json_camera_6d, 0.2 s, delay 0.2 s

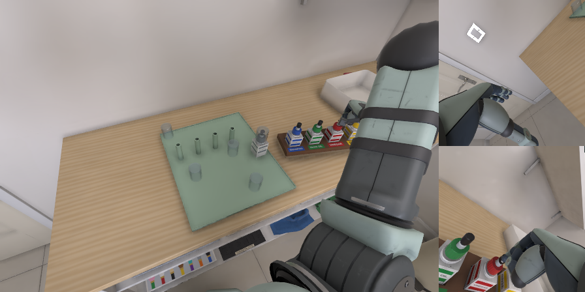R 428 -94 710, -1 36 93, 22 -91 35, 0, tips 17 35 68, 16 33 102, 5 36 63, -8 33 56. L -494 199 352, 0 66 75, 54 63 -56, 81, tips 13 10 103, 18 -89 104, 3 -89 105, -11 -90 102. Base. Head -33 48. Camera 600, 0 -66 -75
{"right": {"position": [0.428, -0.094, 0.710], "rotation": [-0.976, -0.207, 0.064, 0.216, -0.911, 0.351], "gripper": 0.000, "thumb": [0.017, 0.035, 0.068], "index": [0.016, 0.033, 0.102], "middle": [0.005, 0.036, 0.063], "ring": [-0.008, 0.033, 0.056]}, "left": {"position": [-0.494, 0.199, 0.352], "rotation": [0.840, -0.406, 0.360, 0.543, 0.628, -0.558], "gripper": 0.081, "thumb": [0.013, 0.010, 0.103], "index": [0.018, -0.089, 0.104], "middle": [0.003, -0.089, 0.105], "ring": [-0.011, -0.090, 0.102]}, "base": [0.000, 0.000, 0.000], "head": [-0.574, 0.845]}

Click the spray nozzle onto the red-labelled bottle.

{"right": {"position": [0.431, -0.087, 0.719], "rotation": [-0.975, -0.210, 0.068, 0.220, -0.905, 0.364], "gripper": 0.000, "thumb": [0.017, 0.037, 0.067], "index": [0.015, 0.036, 0.103], "middle": [0.005, 0.037, 0.063], "ring": [-0.008, 0.033, 0.056]}, "left": {"position": [-0.492, 0.196, 0.354], "rotation": [0.840, -0.405, 0.362, 0.543, 0.627, -0.558], "gripper": 0.081, "thumb": [0.013, 0.010, 0.103], "index": [0.018, -0.089, 0.104], "middle": [0.003, -0.089, 0.105], "ring": [-0.011, -0.090, 0.102]}, "base": [0.000, 0.000, 0.000], "head": [-0.574, 0.845]}
